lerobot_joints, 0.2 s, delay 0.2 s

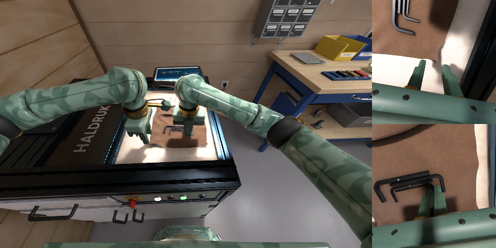R joints 75 10 -69 90 115 -133 123, 477 -9 913, 0 1 -100, -4 -100 -1, 4. L joints 89 39 -80 117 125 -119 26, 428 141 956, 0 0 -100, -100 3 0, 33. Torso joints 294. Base. Head 0 49. Camera 162 0 1327, 66 0 -75, 0 -100 0
{"right_j1.pos": 75.2, "right_j2.pos": 10.2, "right_j3.pos": -68.7, "right_j4.pos": 90.1, "right_j5.pos": 114.8, "right_j6.pos": -132.5, "right_j7.pos": 122.9, "right_grip.pos": 4, "left_j1.pos": 88.9, "left_j2.pos": 38.6, "left_j3.pos": -79.9, "left_j4.pos": 116.8, "left_j5.pos": 125.0, "left_j6.pos": -119.4, "left_j7.pos": 25.8, "left_grip.pos": 30, "t1.pos": 294.3, "forward.pos": 0.0, "left.pos": 0.0, "turn_left.pos": 0.0, "pan.pos": 0.0, "tilt.pos": 48.7}

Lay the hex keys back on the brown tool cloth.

{"right_j1.pos": 75.3, "right_j2.pos": 10.2, "right_j3.pos": -68.8, "right_j4.pos": 90.2, "right_j5.pos": 114.9, "right_j6.pos": -132.5, "right_j7.pos": 123.1, "right_grip.pos": 8, "left_j1.pos": 88.9, "left_j2.pos": 38.6, "left_j3.pos": -79.9, "left_j4.pos": 116.8, "left_j5.pos": 125.0, "left_j6.pos": -119.4, "left_j7.pos": 25.8, "left_grip.pos": 30, "t1.pos": 294.3, "forward.pos": 0.2, "left.pos": 0.0, "turn_left.pos": 0.0, "pan.pos": 0.1, "tilt.pos": 48.7}
